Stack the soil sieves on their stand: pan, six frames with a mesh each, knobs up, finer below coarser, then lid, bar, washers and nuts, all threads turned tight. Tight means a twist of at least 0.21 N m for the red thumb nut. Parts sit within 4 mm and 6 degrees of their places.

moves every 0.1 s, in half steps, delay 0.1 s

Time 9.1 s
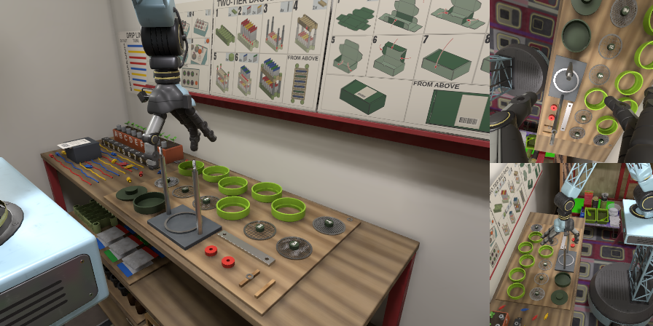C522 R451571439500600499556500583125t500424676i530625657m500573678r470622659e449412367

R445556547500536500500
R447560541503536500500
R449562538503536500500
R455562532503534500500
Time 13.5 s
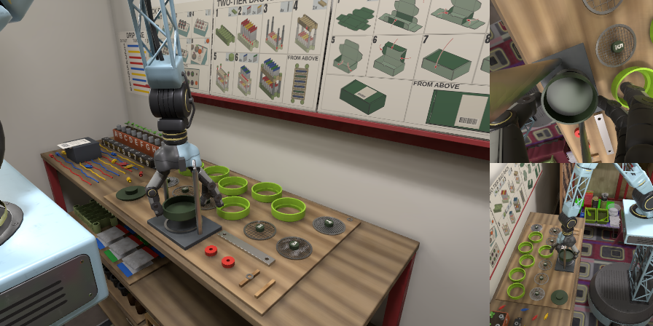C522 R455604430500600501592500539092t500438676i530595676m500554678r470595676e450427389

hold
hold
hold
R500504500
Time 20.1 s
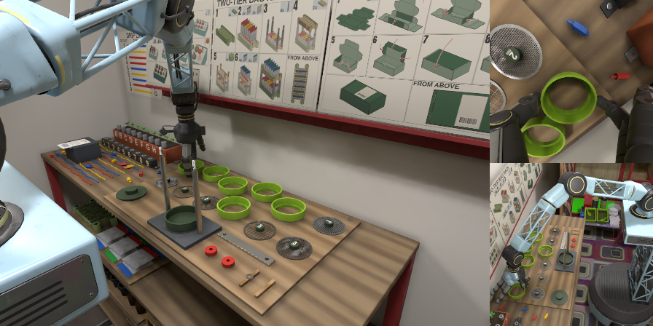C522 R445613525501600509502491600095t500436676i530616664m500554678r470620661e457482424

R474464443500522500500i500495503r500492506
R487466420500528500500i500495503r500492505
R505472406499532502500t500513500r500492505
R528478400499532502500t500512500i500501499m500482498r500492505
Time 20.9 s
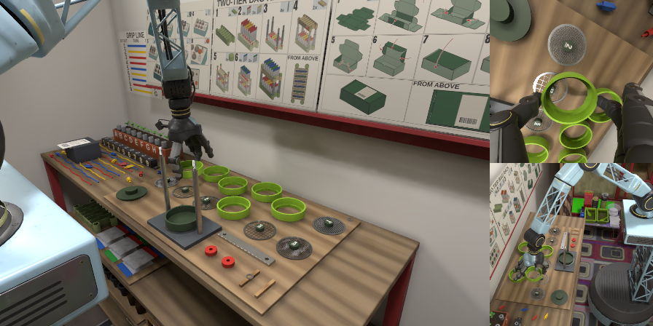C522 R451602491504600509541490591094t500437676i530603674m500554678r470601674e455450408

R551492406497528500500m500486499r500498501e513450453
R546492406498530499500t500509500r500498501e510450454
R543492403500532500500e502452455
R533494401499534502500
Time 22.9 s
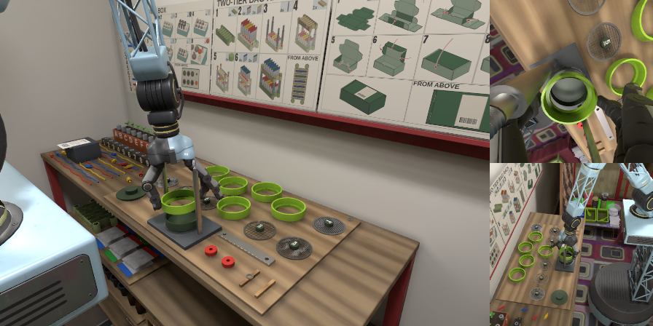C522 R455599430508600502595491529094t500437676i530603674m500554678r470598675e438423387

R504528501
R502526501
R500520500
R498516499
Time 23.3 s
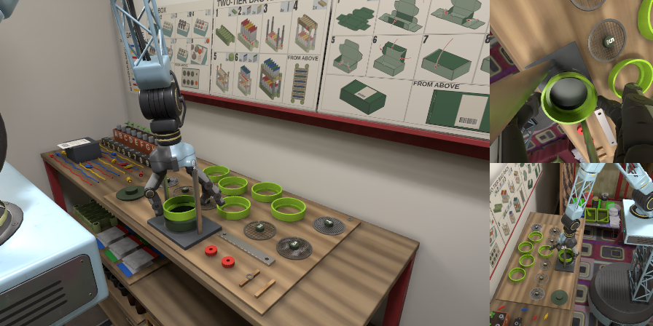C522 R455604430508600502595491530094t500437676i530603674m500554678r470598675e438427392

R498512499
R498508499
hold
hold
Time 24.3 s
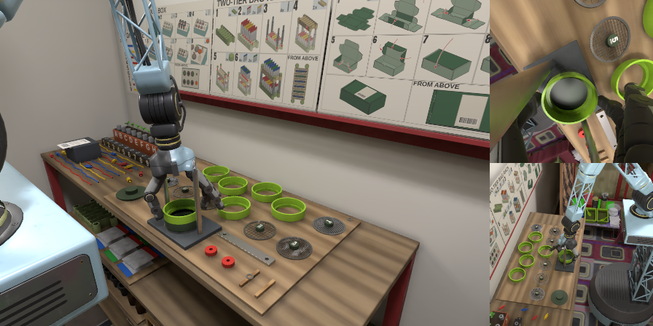C522 R455606430508600502595491529097t500436676i530602674m500557678r470598675e438429394

R498476499m500501500r500502499
R500464500t500495500i500505497m500506500r500506497
R501464498t500494500i500513491m500509500r500515491
R501478498t500496500i500515489m500508500r500516490
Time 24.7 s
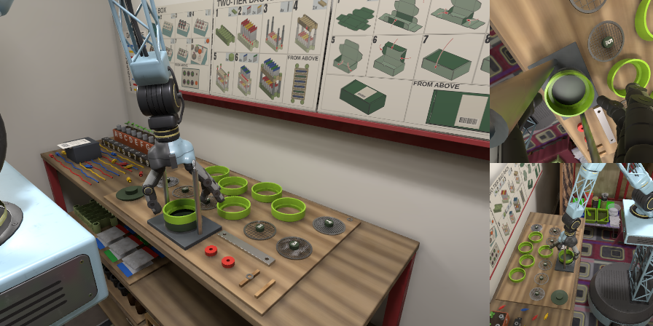C522 R455600430508600502595491530103t500433676i530606672m500560678r470602674e437425390

R500494500t500499500i500509493r500514490
R500502500500500500500r500512490
R500502500i500505496r500510492
R503500500t500502500i500511490m500498500r500508494
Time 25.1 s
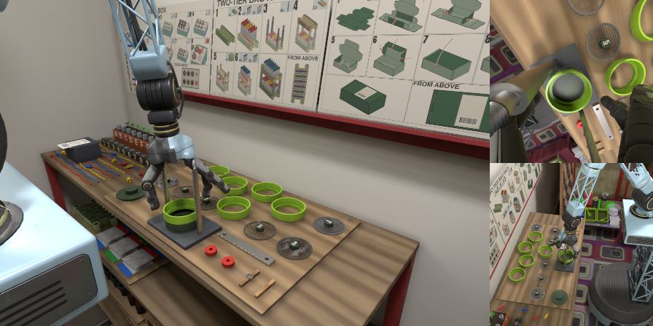C522 R455598430508600502595491529112t500431676i530613667m500566678r470619661e437423387

R513490509502502501500t500504500m500495500
R526480518502506501500t500508500m500491500
R545470527502508501500t500510500m500489500e538486470
R561464531503510502500t500510500m500489500e547486467
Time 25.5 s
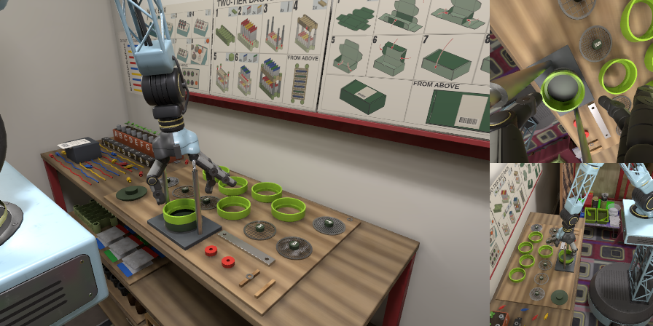C522 R459595433508600503596491527101t500435676i530618662m500560678r470623658e439422385

R582472526503514502500t500508500m500489500e552492471
R595484515503516502500t500506500m500489500
R600502504503516502500t500506500m500488500
R601512495506516502500t500507500m500488500
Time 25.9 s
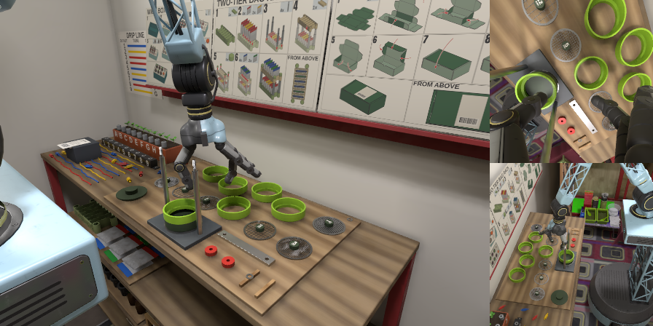C522 R477590438507600505598492516079t500444676i530619662m500546678r470623658e451421380

R600522487504516501500t500509500m500488500
R600524487504516501500t500511500m500488500
R600526487504514501500t500512500m500488500
R599526484504514501500t500512500m500488500
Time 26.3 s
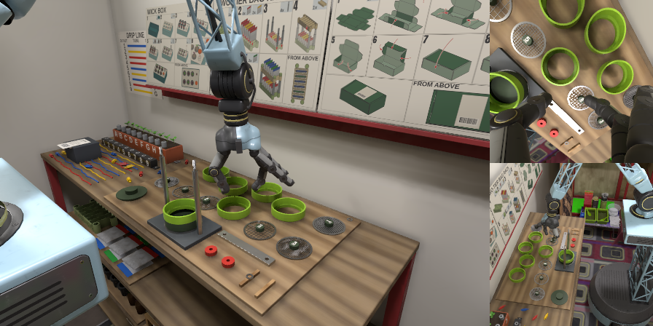C522 R498594435506600507600493504055t500454676i530619662m500532678r470623658e465425379

R599526484506514499500t500512500m500495500
R596528484506514499500t500512500m500495500
R596528484503514500500t500512500
R598528486503514500500t500501500
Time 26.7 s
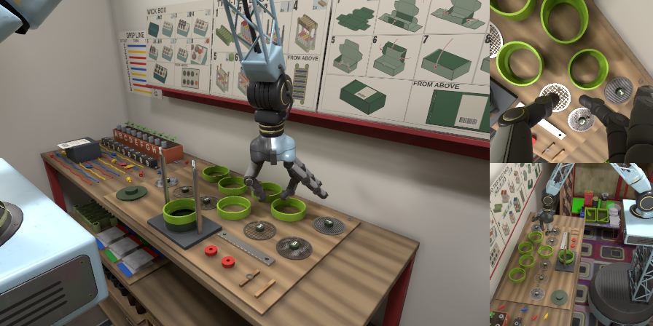C522 R520599432507599509600494494033t500467676i530619662m500523678r470623658e479432376

R596530484506512499500t500504499i500504496m500490497r500500499
R596530484506512499500t500501500i500506495m500499500r500502498e563534476
R594528485506514499500t500505500r500502498e558534477
R585526486503512500500e551532479
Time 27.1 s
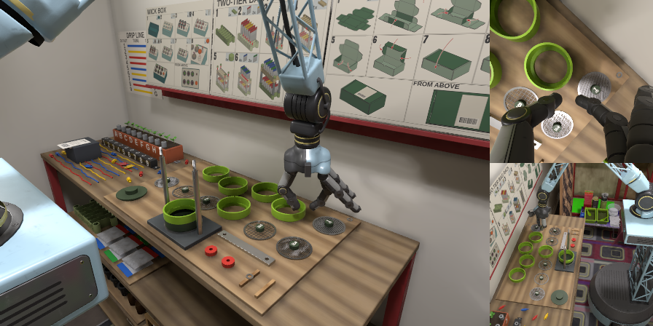C522 R541605429507599511599495484023t500471676i530620661m500518677r470621660e493440373

R567522488503510500500t500502500e539526483
R550516491t500505498i500499500m500492497r500501499
R525510496501504498500t500502500i500500499m500501500r500505496
R507504500501502498500i500501499
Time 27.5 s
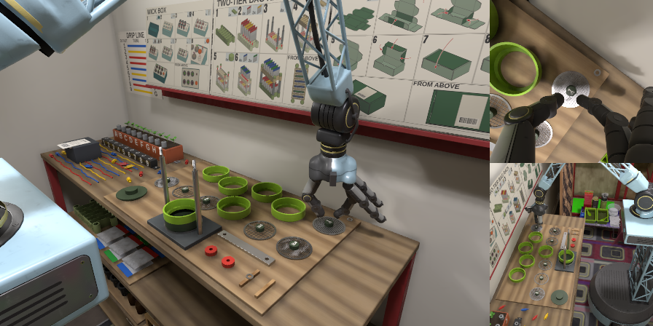C522 R555609427508599512597495478018t500476675i530623659m500517677r470621660e503447370

Rr500503497
Rr500501499
R500504500t500501500m500499500
R500512503t500504500m500495500
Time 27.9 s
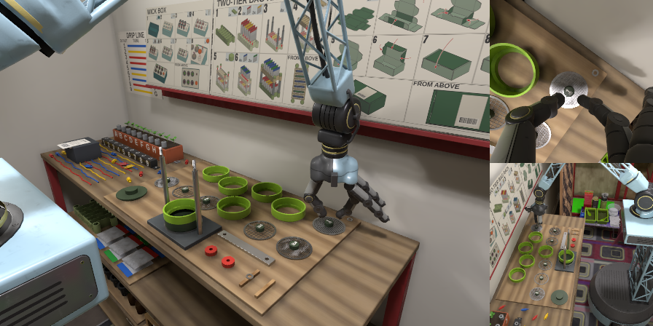C522 R555609427508599512597495477022t500476676i530625657m500521678r470625657e503448370

R499520504
R499522504t500504500m500495500
R500518503t500504500m500495500
Rt500504500m500495500
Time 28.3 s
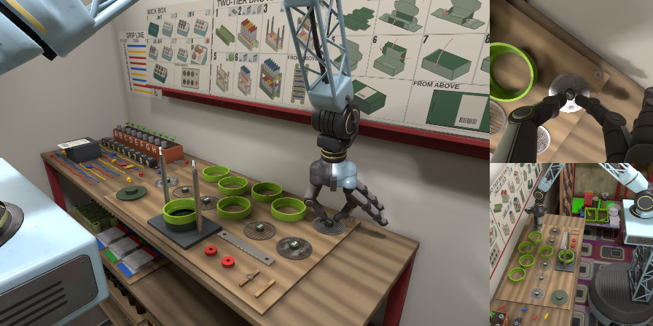C522 R555613428508599512597495477013t500480676i530625657m500516678r470625657e504450371

Rt500504500m500495500
Rt500504500m500495500
Rt500504500m500495500
Rt500504500m500496500
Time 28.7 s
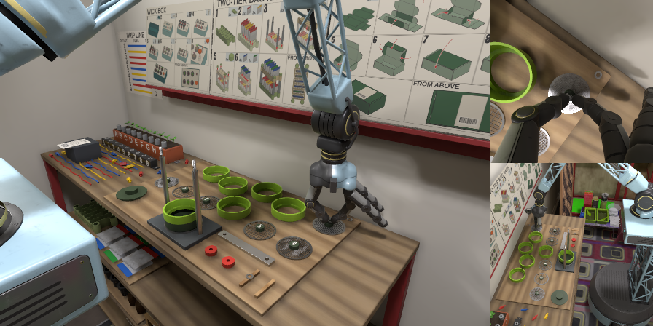C522 R555613428508599512597495477002t500484676i530625657m500510678r470625657e504451372

Rt500504500
Rt500501499m500496498
Rt500506497i500496504m500488494r500495504
Rt500511495i500493506m500480490r500493506
Rt500514494i500493506m500478489r500493506
Ri500492506r500492506
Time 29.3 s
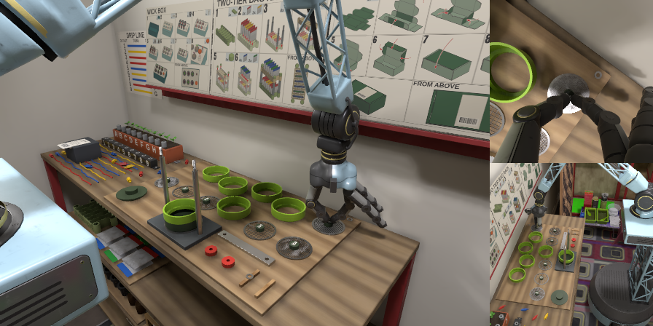C522 R555613428508599512597495477000t500485676i530622660m500509678r470621660e504451372

R500500500i500492506r500492506
R498488499i500492506r500492506
R492472497i500492505r500492505
R474454489500496500500i500492505r500492505
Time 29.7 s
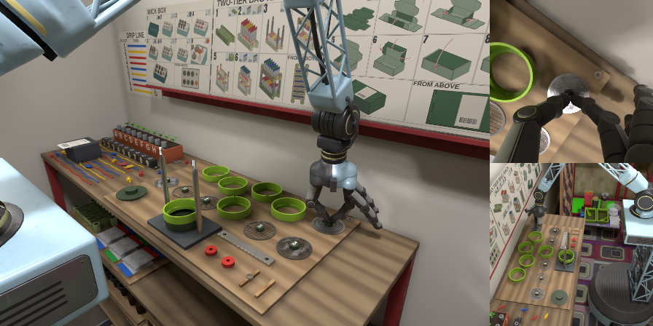C522 R555612428508599512597495477000t500486676i530612667m500509678r470612667e504450371

R449444482497492500500i500493504r500492505
R428444481494490501500i500493504r500492505
R410450489494486501500
R401462499494484501500i500495503
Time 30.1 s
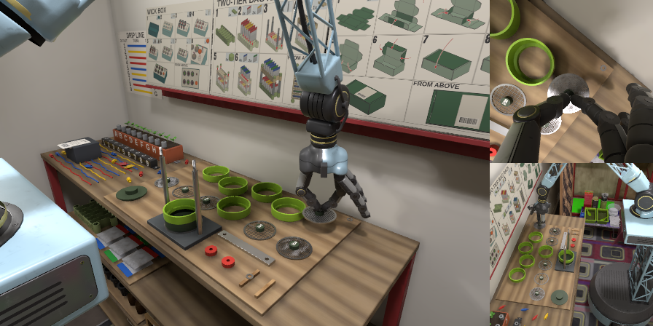C522 R545601424508599511598494482000t500486676i530603672m500509678r470603673e495438368

R396470513494484501500
R395478524493482503500
R395484529494482501500
R395490529496482502500
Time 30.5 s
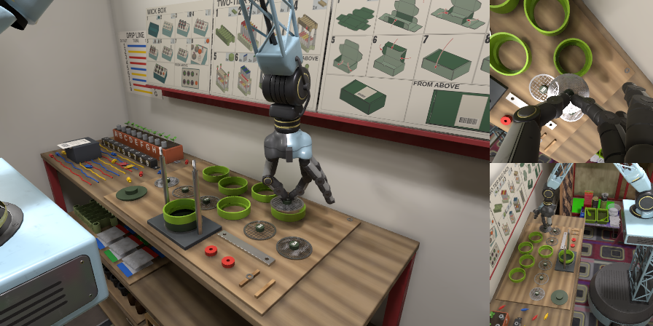C522 R523594426506599509600494494000t500486676i530599675m500509678r470599675e481429370

R393492528496482502500e449480513
R392494525494482501500e448480515
R392496522496482499500e443482516
R389500515497482500500e440484516
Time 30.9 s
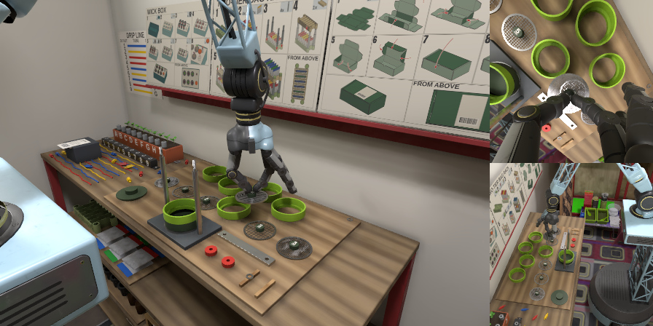C522 R500591432505600506600494508000t500485676i530599675m500509678r470599675e469424374

R391502509496482502500e439484514
R394502502494484501500e442486513
R396508495496484499500
R405510490497484500500
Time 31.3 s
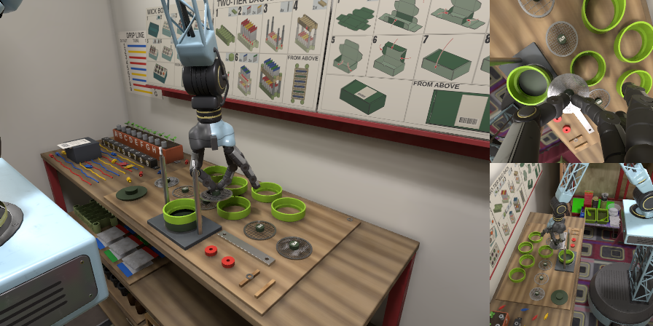C522 R476591434505600504598495521000t500485676i530599675m500509678r470599675e456422379

R415510485497486500500
R434510486497488500500
R452510488497492500500
R474508492497496500500
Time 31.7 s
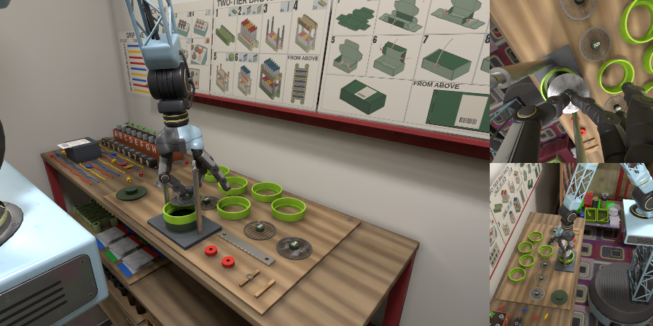C522 R458593431505600503595494532000t500485676i530598675m500509678r470599675e445420381

hold
hold
hold
hold
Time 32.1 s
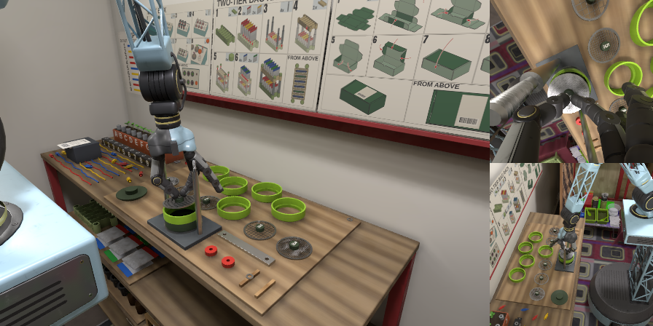C522 R454594430505600502594495534000t500485676i530598675m500509678r470599675e443420382

R503506500504500501500
R507512497506500502500
R507518497
R503522500
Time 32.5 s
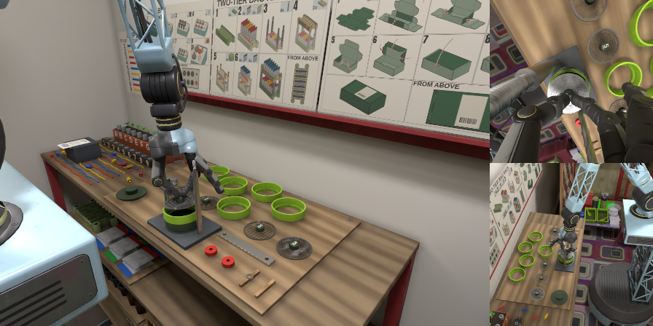C522 R455595430504600504594495533000t500485676i530598675m500509678r470599675e444421382

R500528500
R500530500
R501524498
R501516498
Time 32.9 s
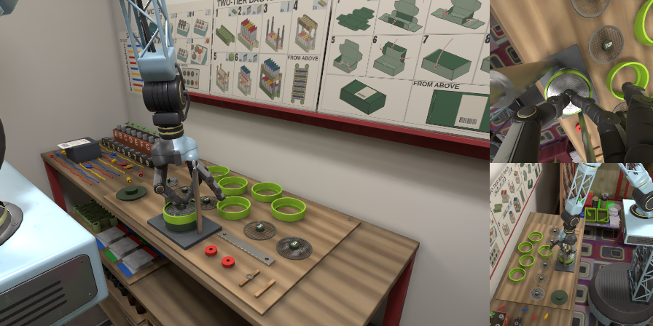C522 R455600430504600504594495533000t500485676i530598675m500509678r470599675e445424386

R501512498
R500510500
hold
hold
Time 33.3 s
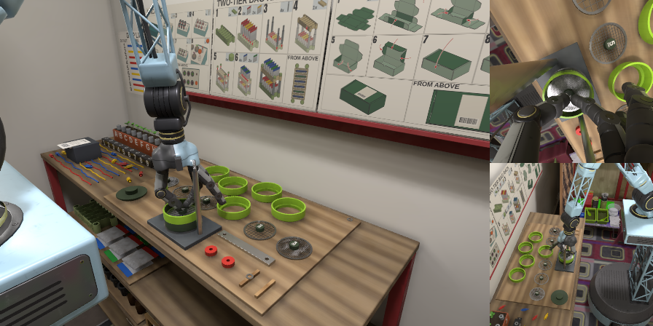C522 R456603430504600504594495533000t500486676i530598675m500509678r470599675e445426389

hold
Rt500513494i500501499r500500499
R501504498t500508496i500507496m500486492r500507496
Rt500498499i500514491m500501497r500518488
R500502500t500491500i500516490m500511499r500522485
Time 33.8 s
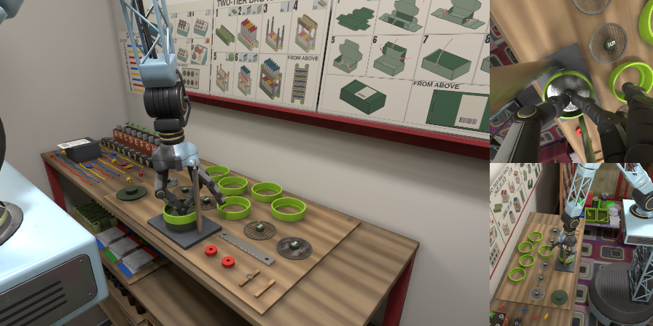C522 R456603430504600504594495533000t500486676i530600674m500509678r470600674e445426389

R500494500t500490501i500516489m500514501r500519486
R500484500t500492501i500515489
R500478500
R500478500
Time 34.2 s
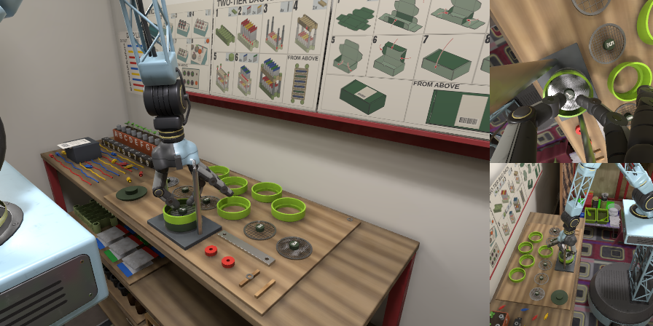C522 R456601430504600504594495533019t500478676i530620661m500520678r470624658e445425387

R500486500
hold
hold
hold
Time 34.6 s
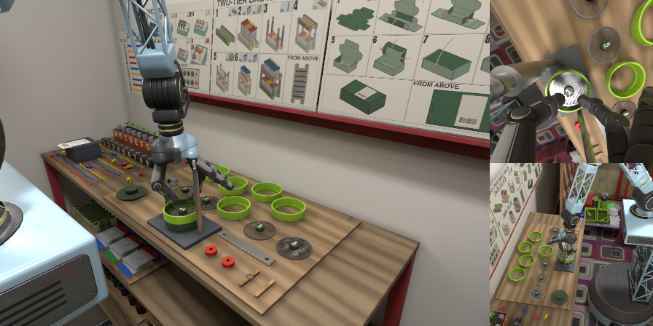C522 R456597430504600504594495533022t500476676i530623659m500522678r470625657e445422384

R512494511t500496500m500503500
R523484526500498500500t500493500m500507500
R535476544500496500500t500490500m500510500
R542474559499494502500t500489500m500511500e538502488
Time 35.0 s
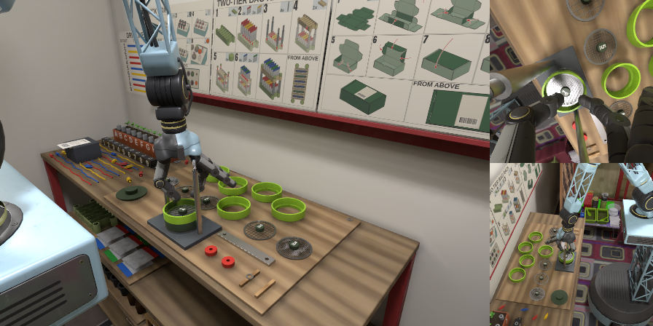C522 R458596433504600504594495534027t500474676i530623659m500524678r470625657e446422383

R542478573t500488500m500512500e540512499
R538486582499496502500t500488500m500512500
R522502591499498502500t500487500m500512500
R507518595t500487500m500512500
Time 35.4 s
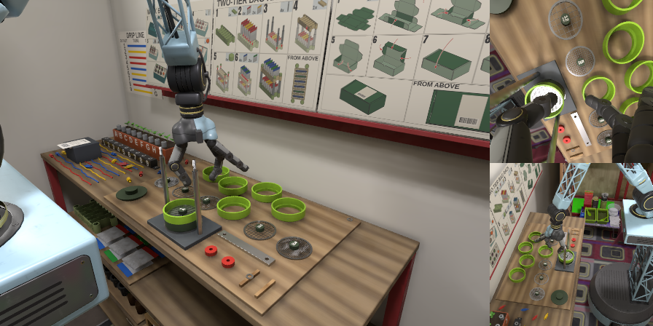C522 R467591448503600503593496537054t500461676i530623659m500538678r470625657e454425384

R490526598499502502500t500487500m500512500
R478528594499504502500t500487500m500512500
R470530591500504500500t500488500m500511500
R466530591500504500500t500488500m500511500
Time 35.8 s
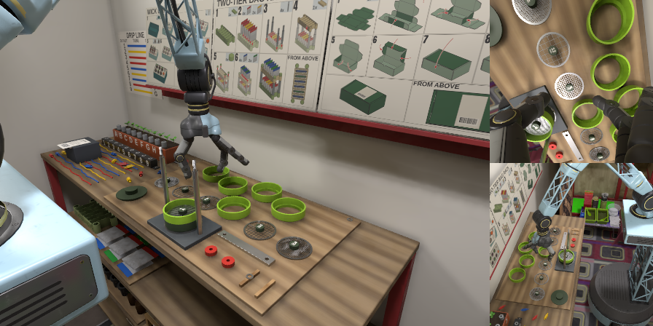C522 R465595469501600501593498536082t500447676i530623659m500552678r470625657e455436396

R463530589500506500500t500488500m500511500
R462532586502506501500t500487500m500512500
R462530583502504501500t500487500m500511500e485556546
R465528578502504501500
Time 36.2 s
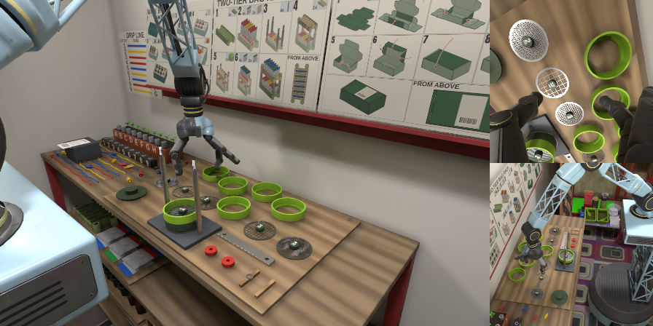C522 R457601488501600500595499532110t500433676i530623659m500566678r470625657e450449409

R472524561500504500500
R477518543t500498499
R490508522
R498502506
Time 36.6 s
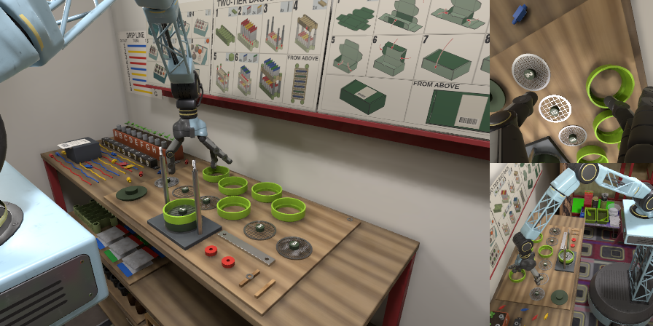C522 R451606502500600499595500530124t500425676i530623659m500573678r470625657e447460417

hold
hold
R503516495502490501500
R506530492502480501500
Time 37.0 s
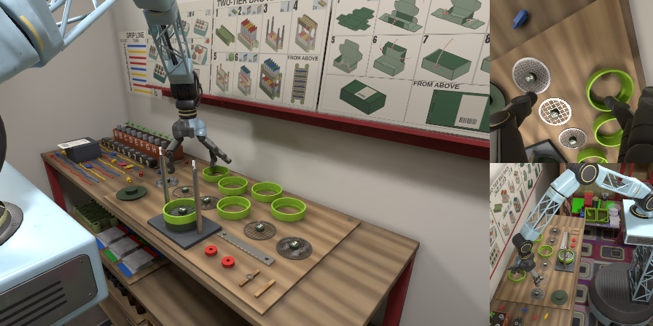C522 R451606503500600500595500530125t500424676i530623659m500573678r470625657e446460417

R506534492500484500500
R502530494
R500522497
R500514497
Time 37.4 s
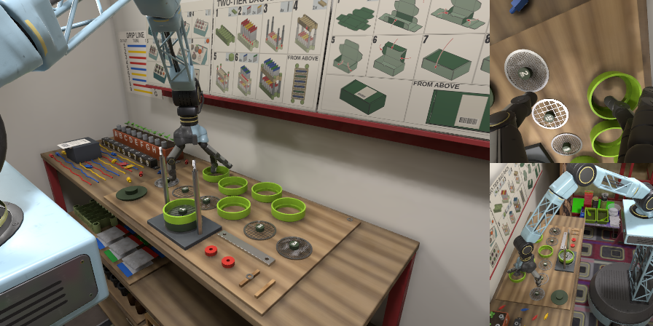C522 R451612501500600500592500539125t500424676i530623659m500573678r470625657e449463418

R491508489
R477504477
R468502465
R465500463
